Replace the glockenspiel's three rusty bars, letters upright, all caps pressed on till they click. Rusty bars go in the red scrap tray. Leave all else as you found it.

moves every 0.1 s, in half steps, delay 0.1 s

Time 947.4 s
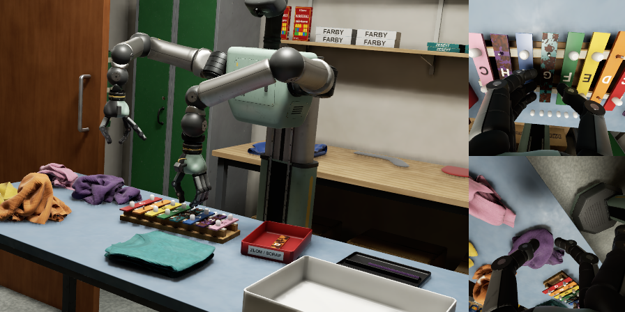C511 R395594792500600500592500539024t500478645i523602629m500520647r477602629e404508863 L472617690500600500411500546033t500526645i523476647m500476647r477476647e538510679

L503532495t500496499
L501534497t500488496i500506498m500506498r500506498
L502528499t500499500i500501500m500501500r500501500
L502522499t500492498i500505499m500505499r500504499
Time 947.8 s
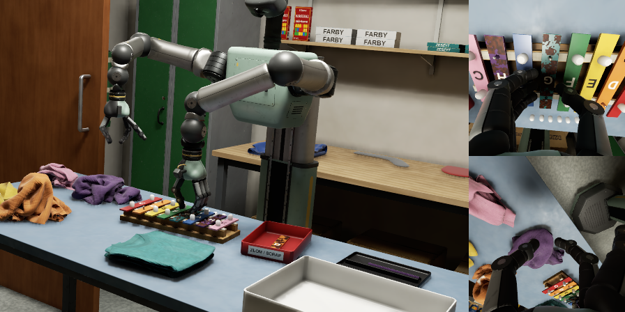C511 R395594792500600500592500539024t500478645i523602629m500520647r477602629e404508863 L472623689500600500411500546023t500520644i523479646m500479646r477479646e536515680

L503518501t500504502i500499501m500499501r500499501
L503510501
Lt500505502
Lt500504501
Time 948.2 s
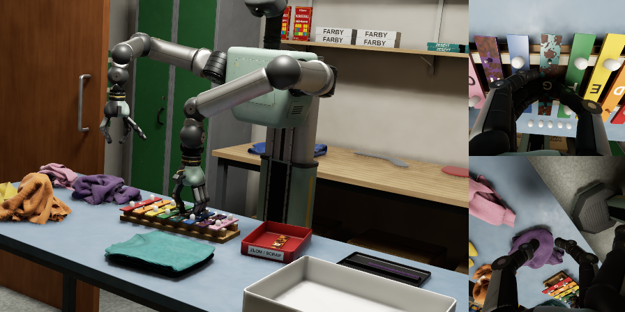C511 R395594792500600500592500539024t500478645i523602629m500520647r477602629e404508863 L472626689500600500411500546024t500522645i523480646m500479646r477479646e536516680

hold
Lt500501500i500501500m500501500r500501500
Li500504500m500504500r500504500
hold
Lt500499500i500499500m500499500r500499500
Lt500482494i500506498m500507498r500506498
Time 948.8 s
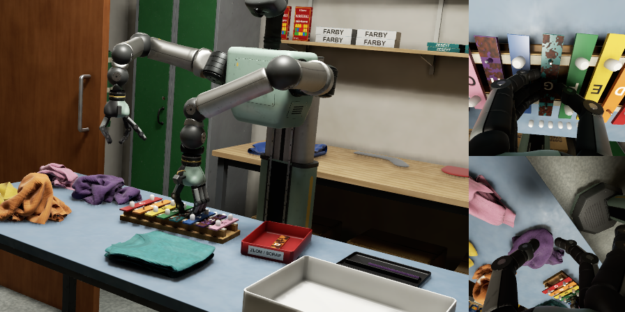C511 R395594792500600500592500539024t500478645i523602629m500520647r477602629e404508863 L472626689500600500411500546024t500523645i523482646m500482647r477481646e536516680

Lt500467483i500515494m500515494r500515494
Lt500458473i500523490m500523490r500523490
Lt500465479i500522491r500522491
Li500518493m500518493r500518493
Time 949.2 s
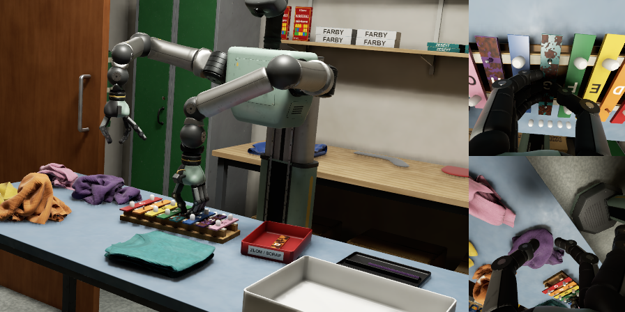C511 R395594792500600500592500539024t500478645i523602629m500520647r477602629e404508863 L472626689500600500411500546011t500514642i523485645m500485645r477485645e536516680

hold
Lt500468479i500519492m500519492
Lt500467478r500519492
hold
L504506501
L504498501t500466477i500520492m500520492r500520492
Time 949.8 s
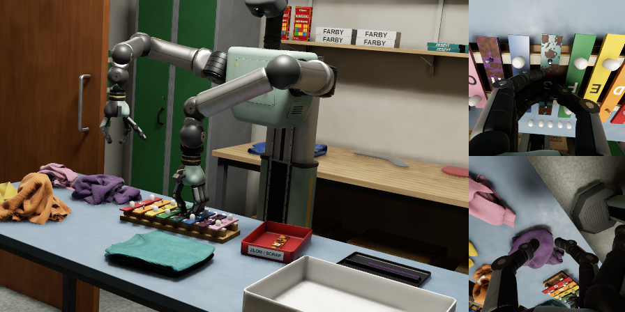C511 R395594792500600500592500539024t500478645i523602629m500520647r477602629e404508863 L472626689500600500411500546011t500514642i523485645m500485645r477485645e536516680

L504488501
L504478501
L503470501
L503464501
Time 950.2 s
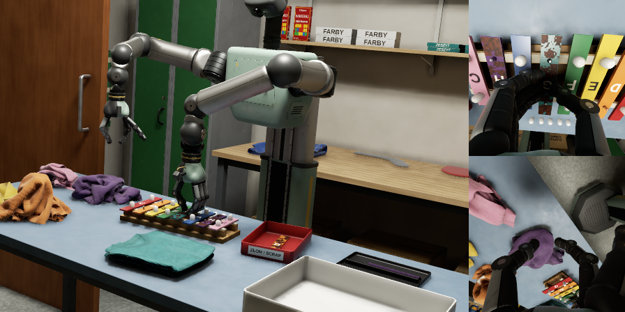C511 R395594792500600500592500539024t500478645i523602629m500520647r477602629e404508863 L472623689500600500411500546010t500513642i523485646m500485646r477485646e537514679

L506460500
L523466492500498500500
L545474483
L576484468500496500500e566484478
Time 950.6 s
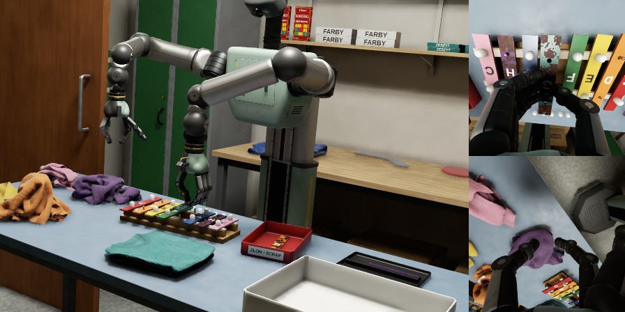C511 R395594792500600500592500539024t500478645i523602629m500520647r477602629e404508863 L476615688500600500411500545010t500513642i523485646m500485646r477485646e543509678

L602494459500494500500e590488474
L613500453500494500500e604492477
L616500455500494500500e609498484
L613498453500494500500e611502490
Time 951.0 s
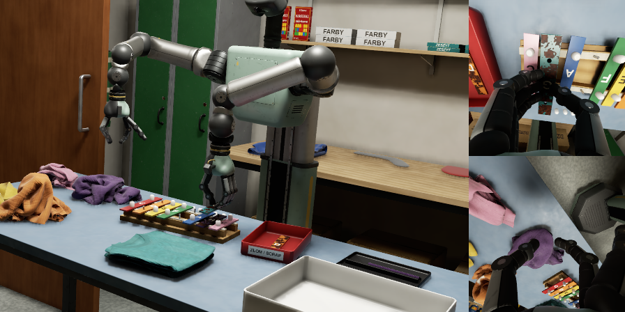C511 R396594792500600500592500539024t500478645i523602629m500520647r477602629e404508863 L499615678500600500409500541010t500513642i523485646m500485646r477485646e565507673

L613498453500494500500e611516496
L613500453500494500500e613526504
L614500455500494500500
L611498454499494498500
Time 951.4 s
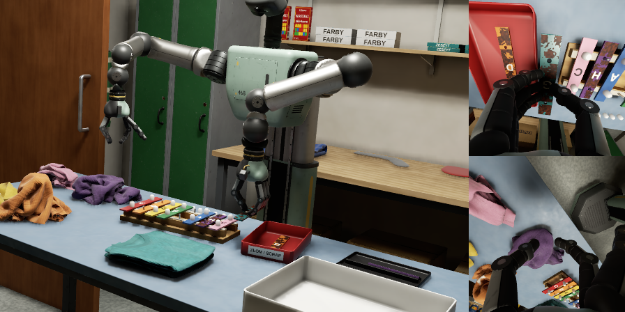C511 R395594792500600500592500539024t500478645i523602629m500520647r477602629e404507863 L521615668499600500407499538010t500513642i523485646m500485646r477485646e585510673

L604502459499494498500
L573518471500496500500
L541530484500496500500
L517522494499498498500
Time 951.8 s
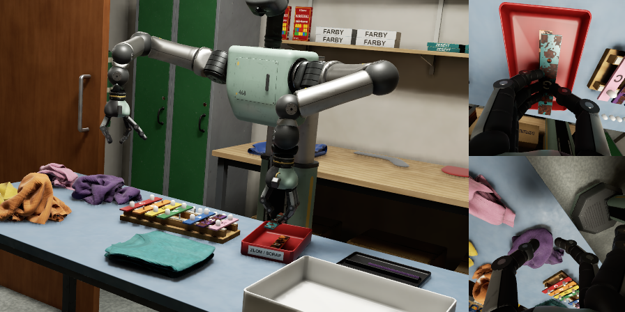C511 R396594792500600500592500539024t500478645i523602629m500520647r477602629e404507863 L540618660499600500406499534010t500513642i523485646m500485646r477485646e605515678

hold
L499498503
hold
hold
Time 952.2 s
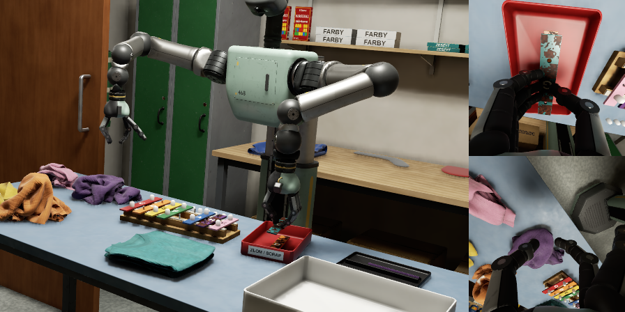C511 R395594792500600500592500539024t500478645i523602629m500520647r477602629e404507863 L540619660500600500406500534010t500513642i523485646m500485646r477485646e605515678

hold
L499500503
L497500503
hold
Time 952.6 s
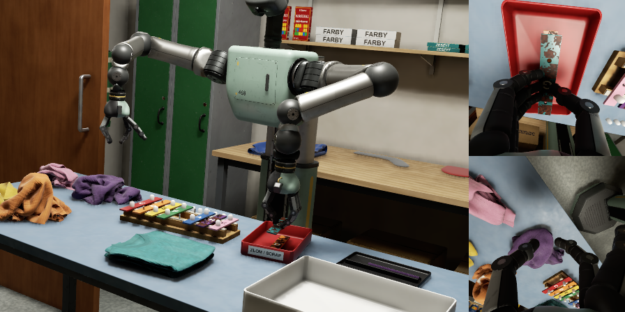C511 R396594792500600500592500539024t500478645i523602629m500520647r477602629e404507863 L540619660500600500406500534010t500513642i523485646m500485646r477485646e605515677

hold
hold
L503518495e492520496
L502540489500502500500e489528493
L503550491e485526492
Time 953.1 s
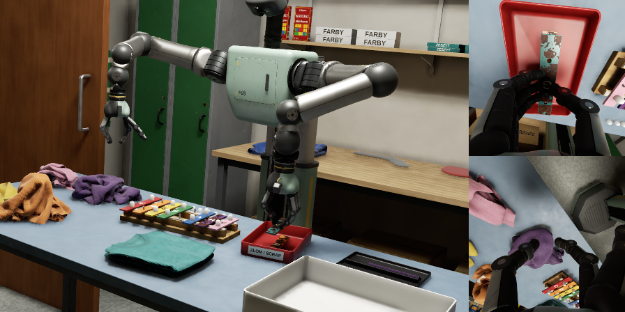C511 R396594792500600500592500539024t500478645i523602629m500520647r477602629e404507863 L540621660500600500406500534010t500513642i523485646m500485646r477485646e604517677

L501546496e489526493
L501538502e490524495
L501526502e491518497
Le495510497
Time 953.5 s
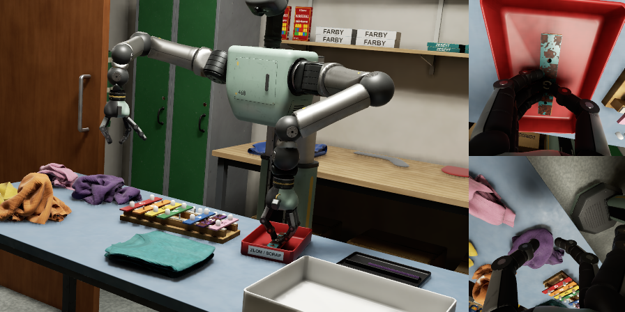C511 R396594792500600500592500539024t500478645i523602629m500520647r477602629e404507863 L540632658500600500406500535010t500513642i523485646m500485646r477485646e602523676

L503502501
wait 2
Lm500521490r500520490
L501496502t500476486i500514493m500514493r500514493
L501494502t500496498i500501498m500501498r500501498
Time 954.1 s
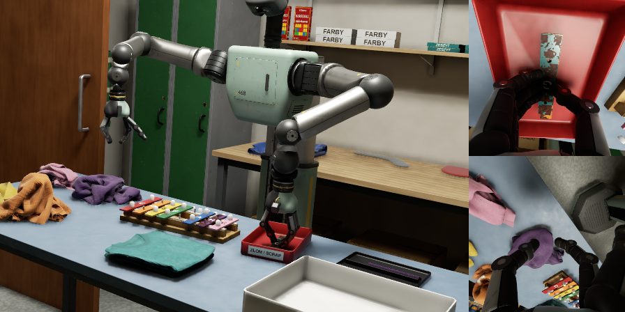C511 R396594792500600500592500539024t500478645i523602629m500520647r477602629e404507863 L540633658500600500406500535010t500513642i523485646m500485646r477485646e602524676

Lt500512502i500491500m500491500r500491500
Lt500515503i500489501m500489501r500489501
Lt500516504
Lt500508502i500495501m500495501r500495501
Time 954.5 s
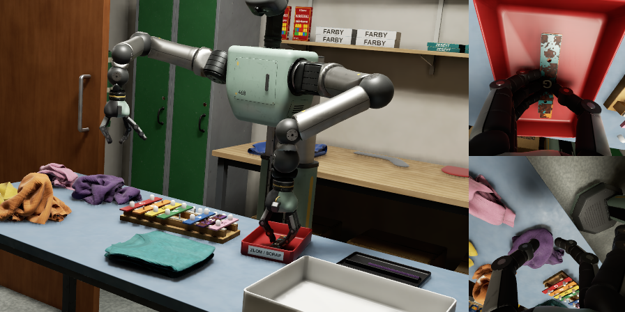C511 R396594792500600500592500539024t500478645i523602629m500520647r477602629e404507863 L540632658500600500406500535026t500522644i523477646m500477646r477477646e602524676

Lm500499500
L501494502
L501476502
L501456502
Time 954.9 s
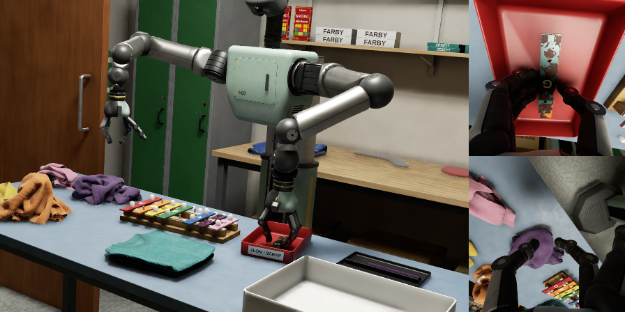C511 R396594792500600500592500539024t500478645i523602629m500520647r477602629e404507863 L540632658500600500406500535034t500527645i523475647m500475647r477475647e602524676

L501442502500496500500
L505436496500490500500
L525442475500474500500
L548452448500456500500
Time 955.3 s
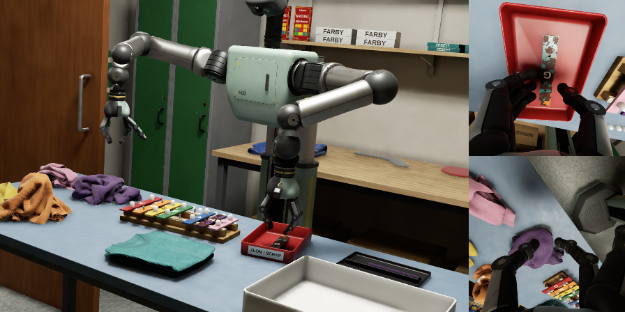C511 R396594792500600500592500539024t500478645i523602629m500520647r477602629e404507863 L540621658500600500405500531034t500527645i523475647m500475646r477475647e606520677

L570472426502444499500
L580490412501438497500
L583500409499436498500e510498505
L584500411499436498500
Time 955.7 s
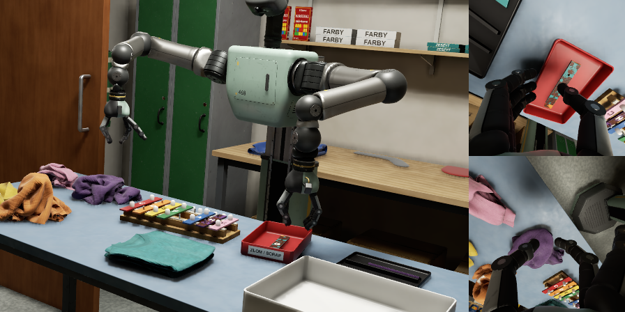C511 R396594792500600500592500539024t500478645i523602629m500520647r477602629e404507863 L556614640500600501401500487034t500527645i523475647m500475646r477475647e613520681

L584498411499436498500
L584500411499436498500
L583498409499438498500
L584502411499438496500
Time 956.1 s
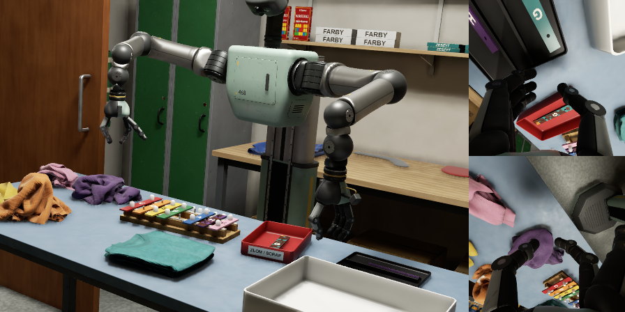C511 R396594792500600500592500539024t500478645i523602629m500520647r477602629e404507863 L574615620500600502418501442034t500527645i523475647m500475646r477475647e609521679

L571518423497442497500
L559536436497446497500
L539546459499462498500e421538478
L519548481499478498500
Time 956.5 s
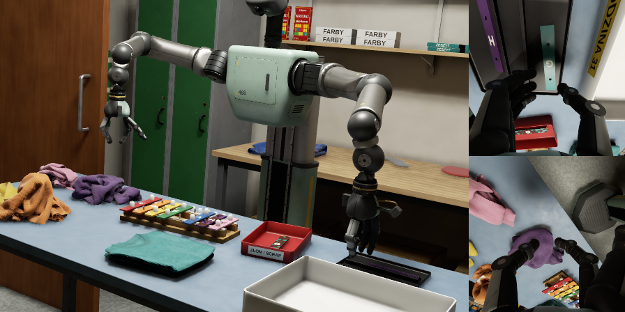C511 R396594792500600500592500539024t500478645i523602629m500520647r477602629e404507863 L587620605500600502449502414034t500527645i523475647m500475646r477475647e594527674

L507534496497490499500
hold
hold
hold
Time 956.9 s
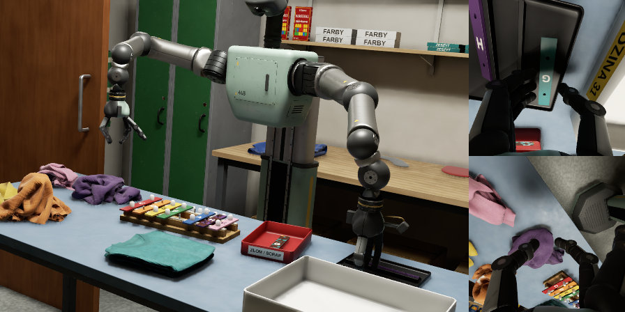C511 R396594792500600500592500539024t500478645i523602629m500520647r477602629e404507863 L589627603501600502455502411034t500527645i523475647m500475646r477475647e591530673

hold
hold
hold
hold
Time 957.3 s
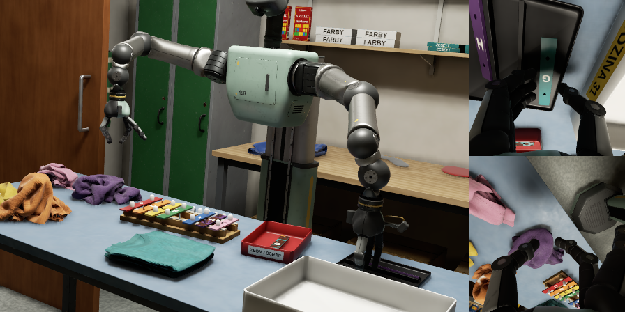C511 R396594792500600500592500539024t500478645i523602629m500520647r477602629e404507863 L589627603501600502455502411034t500527645i523475647m500475646r477475647e591530673

hold
L499510509t500497500i500502500m500502500r500502500
L498526513t500496499
L500530513t500484495i500508498m500508498r500508498
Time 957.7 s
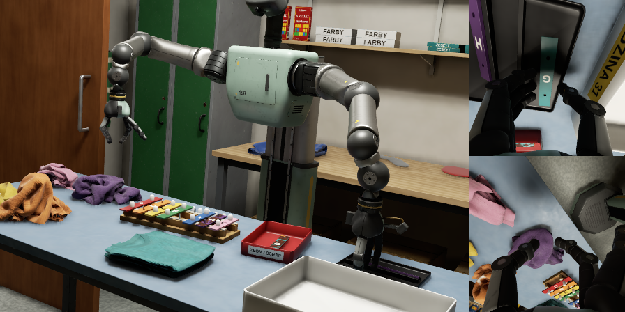C511 R396594792500600500592500539024t500478645i523602629m500520647r477602629e404507863 L589629604501600502455502411031t500525645i523476647m500476646r477476647e593531674

L500526506t500498500i500502500m500502500r500502500
L499522504t500492498i500505499m500505499r500505499
L499516503t500505502i500499501m500498501r500499501
L501508502m500499501
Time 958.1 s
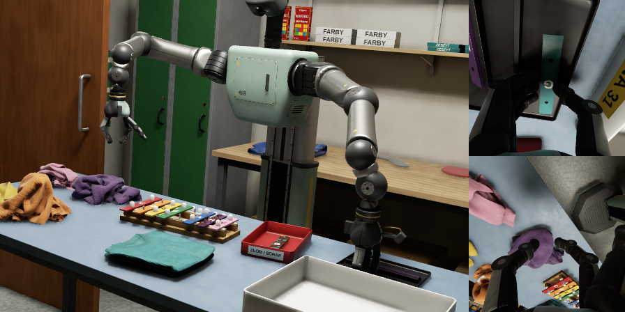C511 R396594792500600500592500539024t500478645i523602629m500520647r477602629e404507863 L588635605500600502455502411019t500518643i523480646m500480646r477480646e591534674

Lt500506502
Lt500506502
Lt500505502
Lt500504501i500502500m500501500r500501500
Lt500502501i500505500m500505500r500505500
L501502504
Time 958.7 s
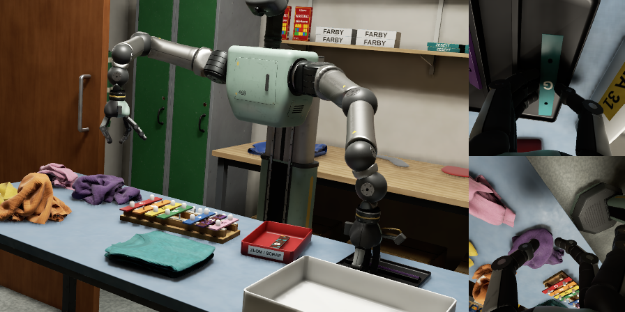C511 R396594792500600500592500539024t500478645i523602629m500520647r477602629e404507863 L588635605500600501455501411024t500521644i523480647m500479647r477479647e591534674

Li500505500m500505500r500505500
Li500501500m500502500r500502500
Lt500495499i500502499m500502499r500502499
Li500502499m500502499r500502499
Li500503499
Lm500503499
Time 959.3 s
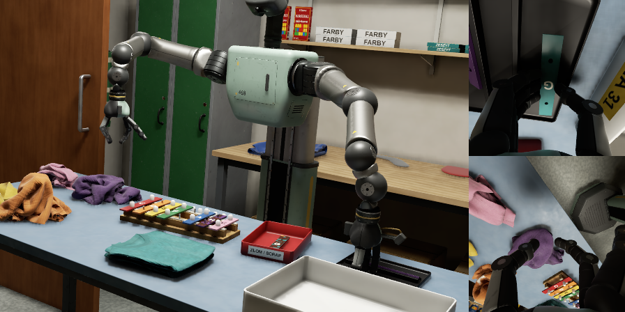C511 R396594792500600500592500539024t500478645i523602629m500520647r477602629e404507863 L588635605500600501455501411020t500521644i523483647m500483647r477483647e591534674

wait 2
L501498504
L501496504
L501496504
L501496504r500503499
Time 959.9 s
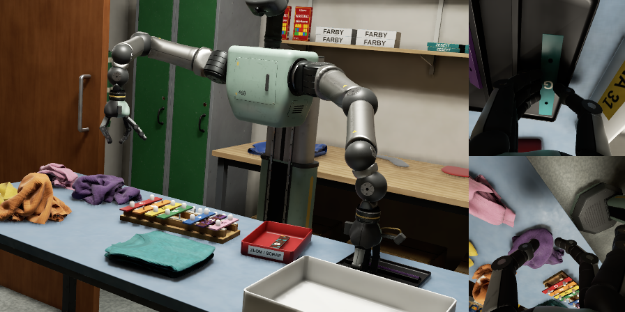C511 R396594792500600500592500539024t500478645i523602629m500520647r477602629e404507863 L588634604500600501455501411017t500519644i523484646m500484646r477484646e591534674

L501496504m500502500
Lt500497500i500502500
L501498504t500497499i500503499m500502500r500502500
L501500504t500496499m500503499r500502500
L501502504t500495499i500503499m500503499r500503500
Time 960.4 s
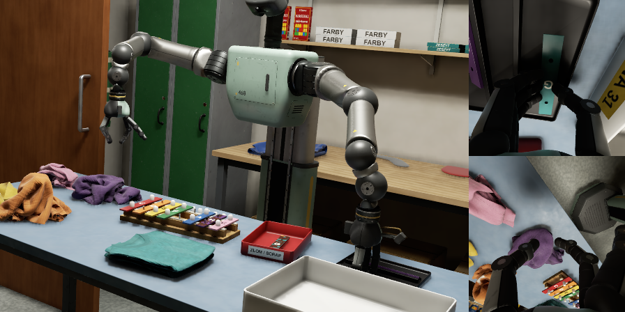C511 R396594792500600500592500539024t500478645i523602629m500520647r477602629e404507863 L588634605501600501455502411013t500517644i523486646m500486646r477486645e592534674

Li500503499m500503499
Lt500494498m500503499r500503499
Li500504499m500504499r500504499
Lt500493497
Lt500492497r500505499
Lt500491496i500505498m500505498r500505498
L501496502
L501488502t500489496i500506498m500506498r500506498
L499480503
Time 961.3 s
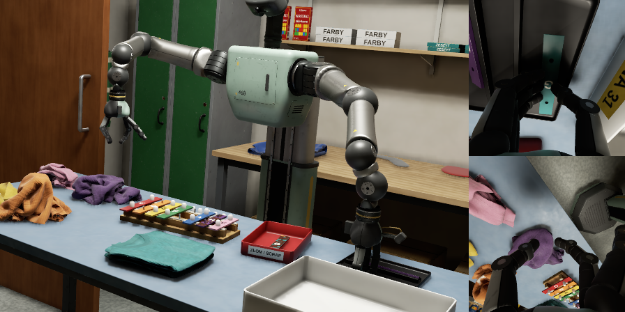C511 R396594792500600500592500539024t500478645i523602629m500520647r477602629e404507863 L588633604501600502455502411010t500516644i523488646m500487646r477487646e592533674

L499476504t500488495
L500472506
L499470504t500486493i500507497m500507497r500507497
L501480502
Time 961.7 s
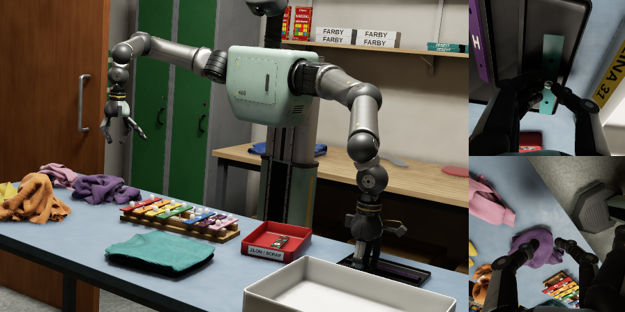C511 R396594792500600500592500539024t500478645i523602629m500520647r477602629e404507863 L588628605501600501455501411010t500515644i523488646m500487646r477487646e594530674

Lt500485493i500508497m500508497r500508497
hold
Lt500483492i500509496m500509496r500509496
hold
Lt500482491i500510496m500510496r500510496
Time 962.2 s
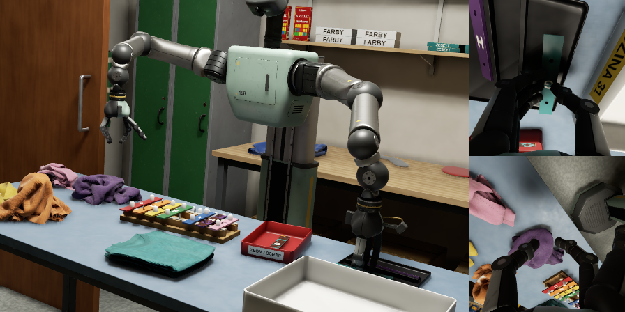C511 R396594792500600500592500539024t500478645i523602629m500520647r477602629e404507863 L588628605501600502455502411010t500515644i523488646m500487646r477487646e594529674

hold
L502498506t500480490i500511496m500511496r500511496
hold
Lt500479489i500512495m500512495r500512495
L499496503
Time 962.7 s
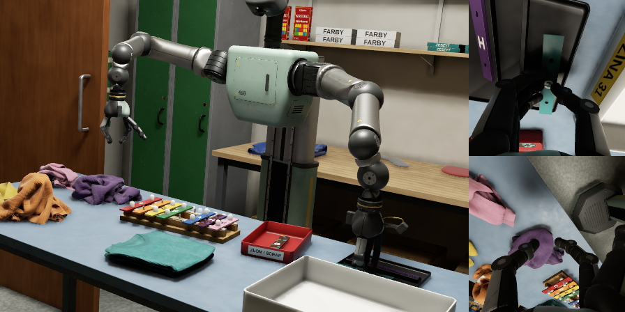C511 R396594792500600500592500539024t500478645i523602629m500520647r477602629e404507863 L589628605501600502455502411010t500515644i523488646m500487646r477487646e595529674

Lt500477488
L499482503500502500500
L497460505500504500500t500476487i500513494m500513494r500513494
L480442517500512500500
L453436537500524500500t500475486i500514494m500514494r500514494
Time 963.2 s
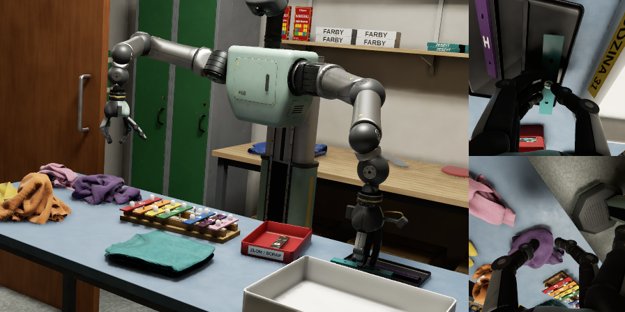C511 R396594791500600500592500539024t500478645i523602629m500520647r477602629e404507863 L587621606501600502451502413010t500515644i523488646m500487646r477487646e598525675

L428450556500532500500t500474485r500515493
L415476567500534500500
L405494570500536500500t500473484i500515493m500515493
L400498574501536502500
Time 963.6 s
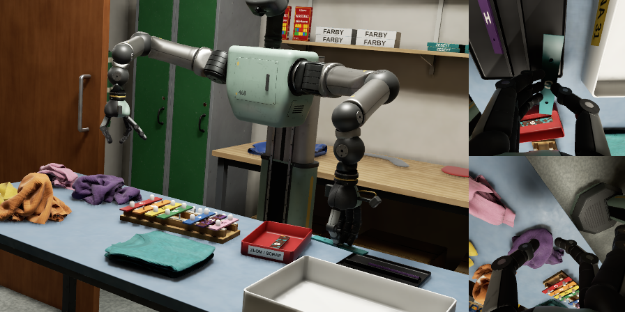C511 R396594792500600500592500539024t500478645i523602629m500520647r477602629e404507863 L570614619502600501430501428010t500515644i523488646m500487646r477487646e606521678

L402498573503536501500t500471483i500516493m500516493r500516493e485490494
L404498572502536499500e475488489
L404498572500536500500t500470482i500517492m500517492r500517492e468492487
L404498572501536502500e464496487
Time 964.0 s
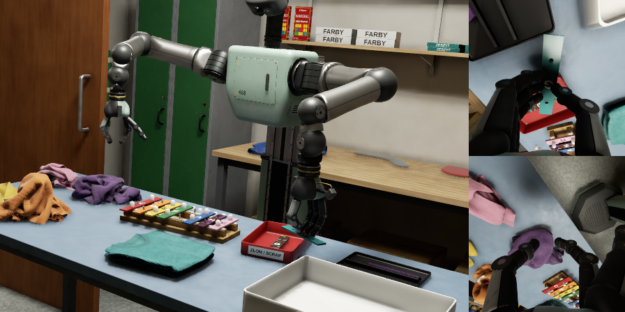C511 R396594792500600500592500539024t500478645i523602629m500520647r477602629e404507863 L548614634502600500414502449010t500515644i523488646m500487646r477487646e603519676

L404498572501536502500t500469481i500518492m500518492r500518492e451494485
L404498572503536501500t500468480i500518491m500518491r500518491
L405496570503536501500
L405498570500536500500t500467479i500519491m500519491r500519491
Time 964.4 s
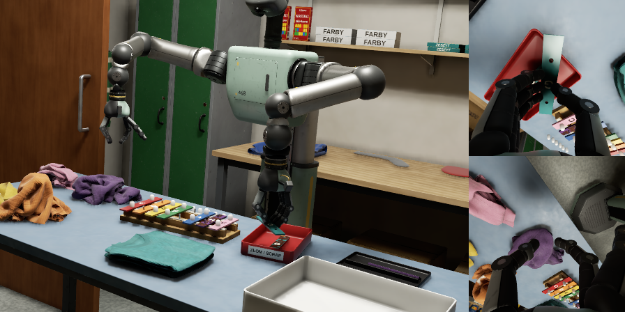C511 R396594792500600500592500539024t500478645i523602629m500520647r477602629e404508863 L528614649502600500403502475010t500515644i523488646m500487646r477487646e591518673

L405498570500536500500
L404498572501536502500t500466477i500520490m500520490r500520490e411478492
L406498572501536502500e408470497
L404496572501538502500t500465476i500521490m500521490r500521490
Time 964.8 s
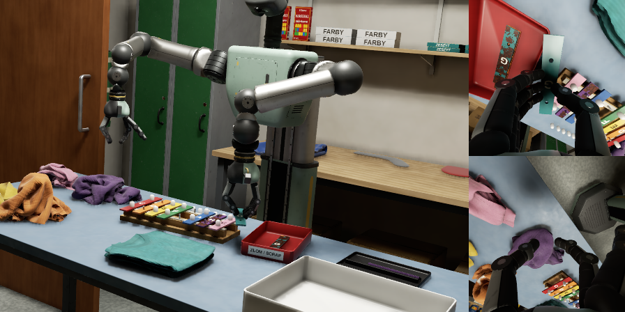C511 R395594792500600500592500539024t500478645i523602629m500520647r477602629e404507863 L509614663502600500400502498010t500515644i523488646m500487646r477487646e578516671

L407498569500536500500
L405498570500536500500t500464474i500521489m500521489r500521489
L407498567501536502500
L409498569501536502500
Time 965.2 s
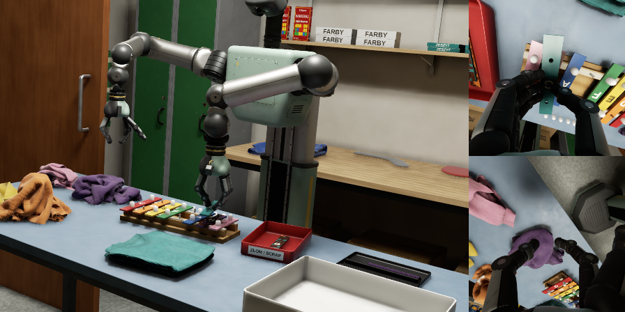C511 R395594792500600500592500539024t500478645i523602629m500520647r477602629e404507863 L486614680502600499404502529010t500515643i523487646m500487646r477487646e552513674

L424502557501530502500
L446506541500522500500
L472506522500512500500
L491502510
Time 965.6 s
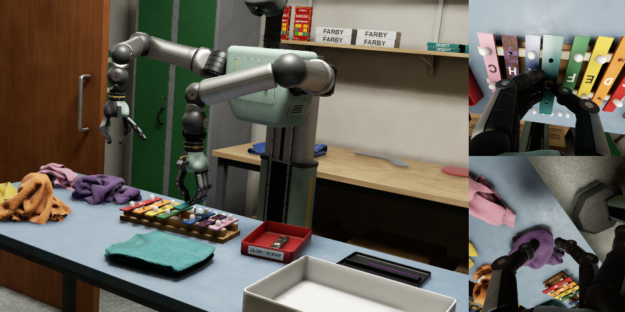C511 R395594792500600500592500539024t500478645i523602629m500520647r477602629e404507863 L473616690502600499411502545010t500515643i523487646m500487646r477487646e539514679

L501498502
hold
hold
hold
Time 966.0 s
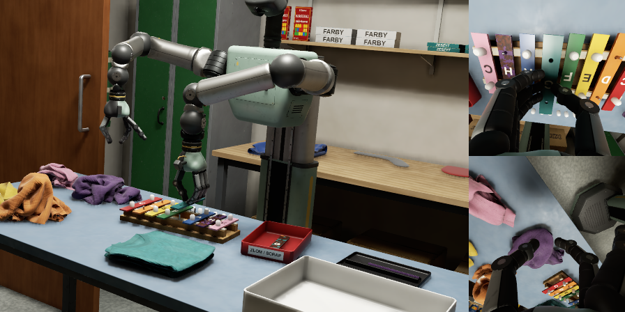C511 R395594792500600500592500539024t500478645i523602629m500520647r477602629e404507863 L472616690502600499411502545010t500515643i523487646m500487646r477487646e538514679

hold
L505500496
hold
hold
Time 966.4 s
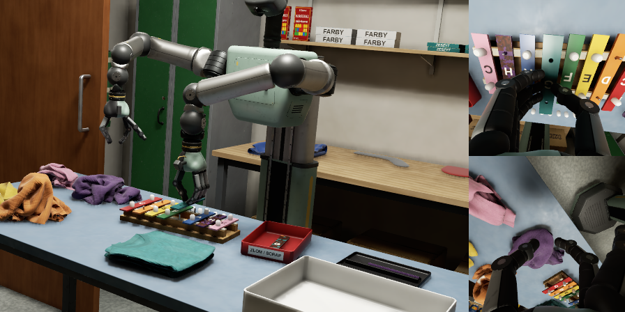C511 R395594792500600500592500539024t500478645i523602629m500520647r477602629e404507863 L473616689502600499411502545010t500515643i523487646m500487646r477487646e539515678

hold
hold
L502512499
L501524497e489510504
L502526499
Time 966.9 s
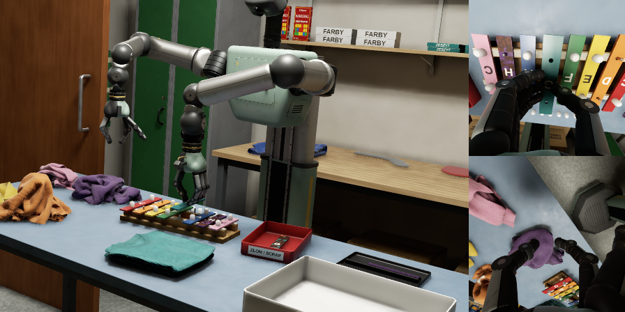C511 R395594792500600500592500539024t500478645i523602629m500520647r477602629e404507863 L472618689502600499411502545010t500515643i523487646m500487646r477487646e538516679

L503520501
L503518501
L502514499
L504514501
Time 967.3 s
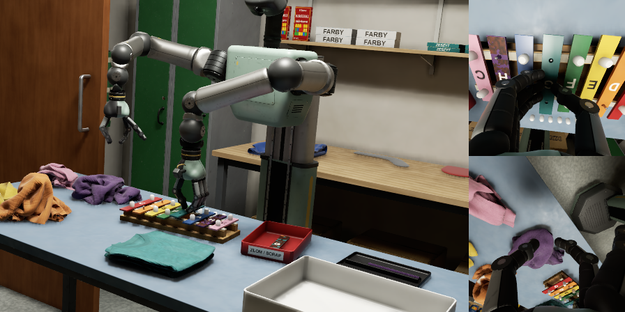C511 R395594792500600500592500539024t500478645i523602629m500520647r477602629e404507863 L472622689502600499411502545010t500515643i523487646m500487646r477487646e537518679

L504514501
L503508501
hold
hold
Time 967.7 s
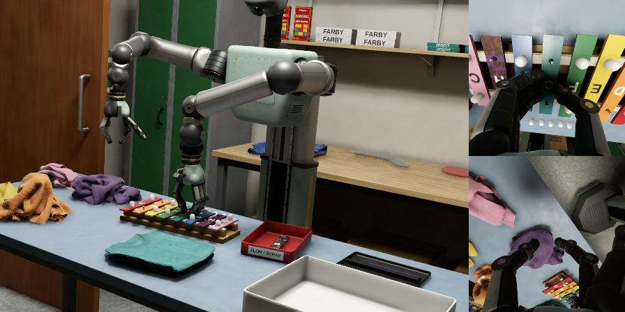C511 R395594792500600500592500539024t500478645i523602629m500520647r477602629e404507863 L472625689502600499411502545010t500515643i523487646m500487646r477487646e537519679

Lt500464475
L502498499t500473484i500514493m500514493r500514493
L502496499t500493496i500500498m500500498r500500498
Lt500509501i500490500m500490500r500490500
L503496501t500512502i500488501m500489501r500489501
L504496501t500514502m500489501r500489501
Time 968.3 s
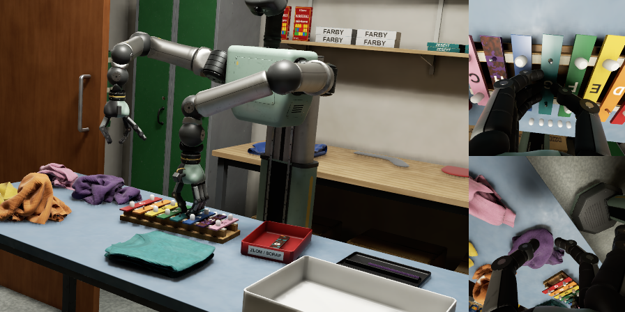C511 R395594792500600500592500539024t500478645i523602629m500520647r477602629e404507863 L472625689502600499411502545011t500514642i523485645m500485645r477485645e537519679

Lt500508502i500495501m500495501r500495501
Lt500503501
L502496499
L502480499
